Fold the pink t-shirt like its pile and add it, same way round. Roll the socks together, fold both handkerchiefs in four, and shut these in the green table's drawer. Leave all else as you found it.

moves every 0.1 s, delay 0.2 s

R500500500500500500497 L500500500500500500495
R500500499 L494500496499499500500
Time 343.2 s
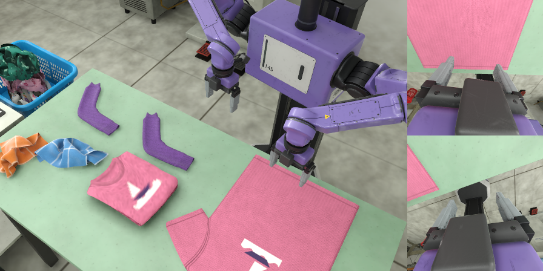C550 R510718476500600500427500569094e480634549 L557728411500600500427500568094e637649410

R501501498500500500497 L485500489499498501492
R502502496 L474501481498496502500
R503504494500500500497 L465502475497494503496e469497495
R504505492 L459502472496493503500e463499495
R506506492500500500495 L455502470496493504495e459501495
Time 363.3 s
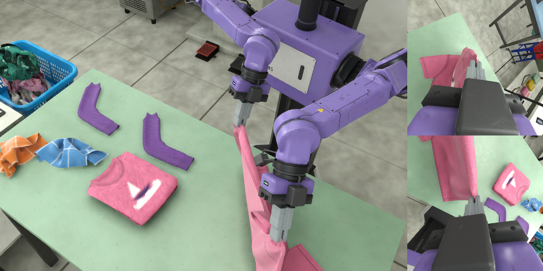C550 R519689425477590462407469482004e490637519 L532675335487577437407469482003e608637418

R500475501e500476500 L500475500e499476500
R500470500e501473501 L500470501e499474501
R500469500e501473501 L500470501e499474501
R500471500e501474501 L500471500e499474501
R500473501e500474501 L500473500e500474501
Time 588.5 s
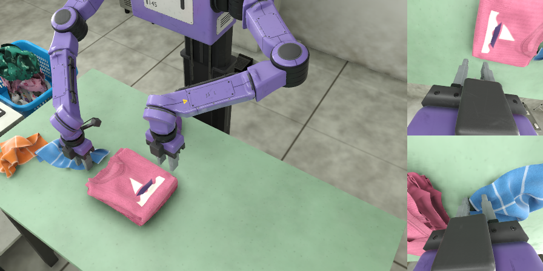C550 R394754439500600500414500551031e387670517 L469715411500600500417500555032e548646436

R495500503500500500493
R494501504
R494501504500500500494
R494501504
R495500503500500500497
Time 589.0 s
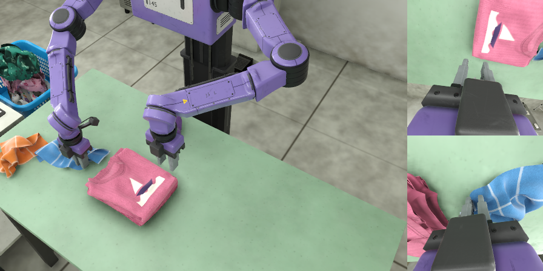C550 R392754440500600500414500551009e385670518 L469715411500600500417500555032e548646436

hold
R498500501
R499500501
hold
hold
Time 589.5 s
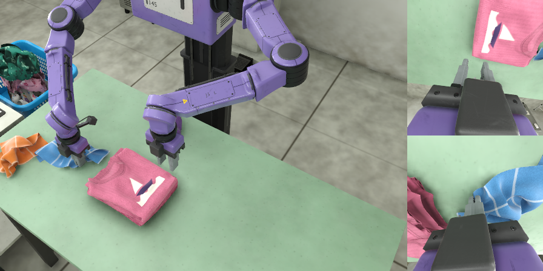C550 R390754441500600500414500551003e384669519 L469715411500600500417500555032e548646436

hold
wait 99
R499495501
R498489501
R497482502
R496479504
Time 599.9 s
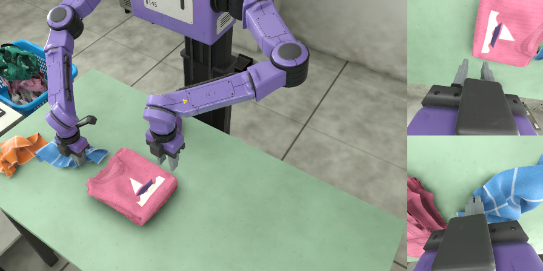C550 R390753441499600500414500551003e382669520 L469715411500600500417500555032e548646436

R495477505
R494477506
R493478507e485491511
R491480509e485494511
R489482512500502499500
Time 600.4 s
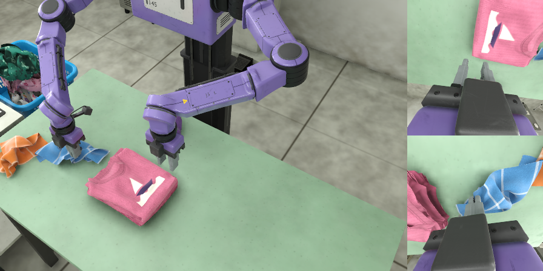C550 R388743443499600499414500551003e376663523 L469715411500600500417500555032e548646436

R485483516500505499500
R481483520500508500500
R478483524501510500500
R477484527501511500500e478490527
R475484528501511500500e479492529
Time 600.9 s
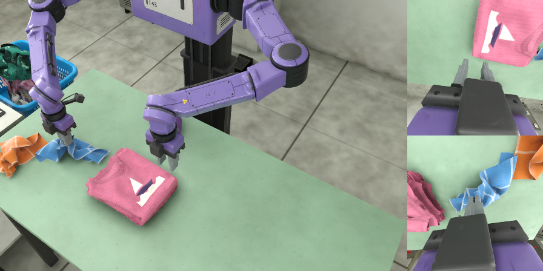C550 R381735451500600499418500558003e367659531 L469715411500600500417500555032e548646436

R476486528500512500500
R476488526500512500500
R479490524501511500500
R483492520501509499500
R489496513
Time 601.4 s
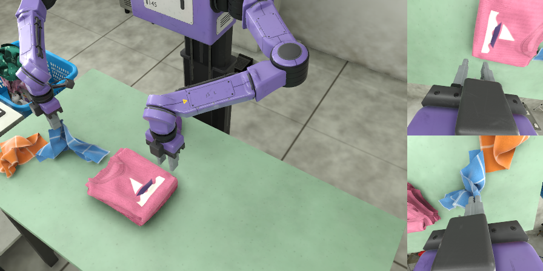C550 R370728463499600499430500571003e358655544 L469715411500600500417500555032e548646436

hold
hold
hold
hold
hold
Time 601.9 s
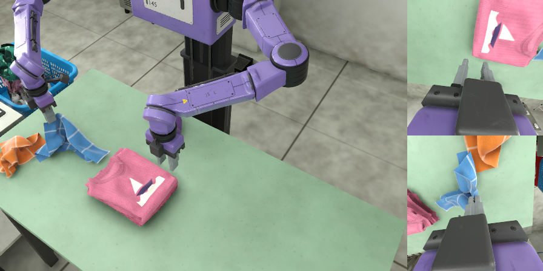C550 R367728466500600500433500574003e356654547 L469715411500600500417500555032e548646436

R500499500
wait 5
R499500501500501500500 L491500507500496500503
R498501502500503500500 L482501513500491500504
R497501504500504500500 L471502520500486500500
R496501505500505500500 L466503524500483500500
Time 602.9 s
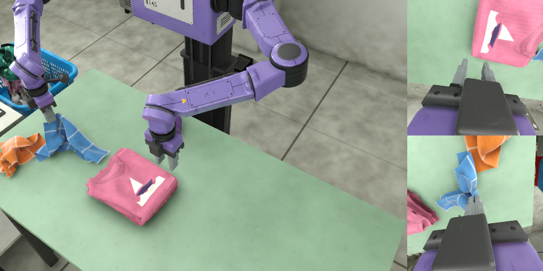C550 R367727466500600500434500575003e356654547 L466715413500600500414500551036e546645435

R496500505500505500500e498502506 L461504528500481500500e468501494
R496501505500505500500 L459505530500480500500e466504495
R496501505500506500500 L457506531500479500500
R495501506500506500500 L457506531500478501503
R495502507500507500500 L458507530500477501500
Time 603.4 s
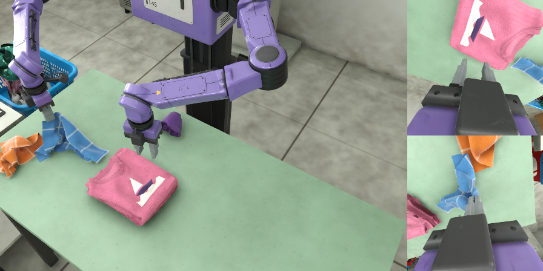C550 R365728468500600500440500580003e356654550 L449717425501600500403501524036e531646433

R494501507500507500500 L459507529500478501500e459502502
R495501506500506500500e498502506 L463508527500479500500e462503503
R495500505500506500500 L466508525500481500500e466504505
R496501505500506500500 L469509522500482501500e468503506
R496500505500505500500 L471511520500482501503e470504507
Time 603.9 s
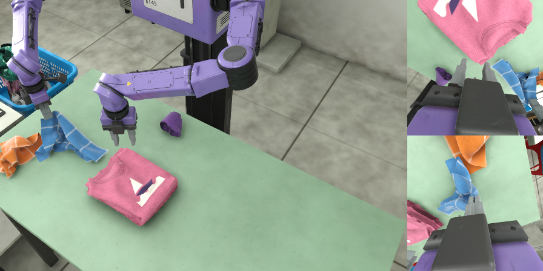C550 R363728471500600500449500586003e355654552 L431721438501600500400501490039e513646434

R497501504500504500500 L472515519500482500500e470505509
R497501504500503500500 L473517520500481500504e468509511
L473518519500481500500
L475519518499482501500
R500500500500501500500 L478519515499483501500
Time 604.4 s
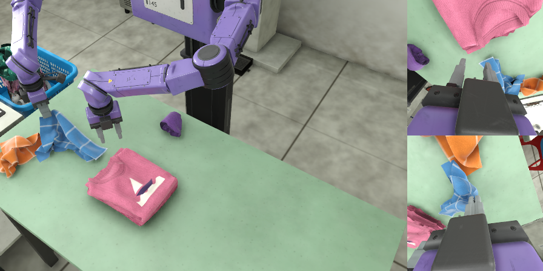C550 R362729473500600500454500589003e354653554 L419727447501600500407501462043e498649438

L481517513499485501500
L484515511500487501503
L487513509500490501500e486511509
L492508505500494500500
hold
